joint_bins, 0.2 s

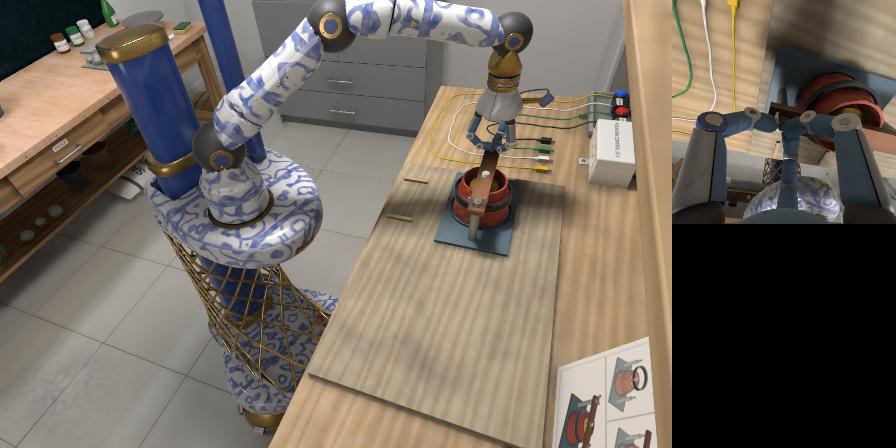R joints -58 48 -25 60 18 76 121, 468 424 973, 0 0 -100, 9 -100 0, 8, tips 0 -16 131, 7 4 127, -4 12 128. Torso joints 507. Base. Camera 814 -357 1572, -54 46 -70, 73 68 -12

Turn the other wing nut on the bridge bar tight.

133 126 137 129 122 126 88 0 128 126 130 129 129 130 129 132 130 128 128 128 128
